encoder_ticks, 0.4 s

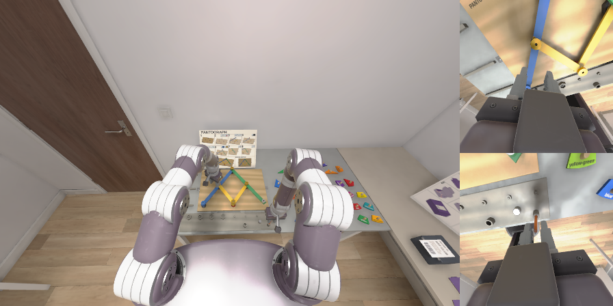R joints 11 40 54 94 -1 -8 -11, 313 -237 88, 0 0 -100, 1 -100 0, 20. L joints -13 62 22 65 0 31 -22, 526 83 130, 1 0 -100, -57 -82 0, 37. Torso joints 879. Base. Camera 23 -2 962, 67 -1 -74, -2 -100 0
2170,2507,2659,3118,2042,1953,1928,20,1903,2757,2293,2783,2048,2399,1800,37,879,0,0,2048

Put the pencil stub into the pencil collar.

2169,2541,2662,3089,2043,1942,1928,20,1902,2756,2294,2784,2048,2399,1800,37,879,0,0,2048
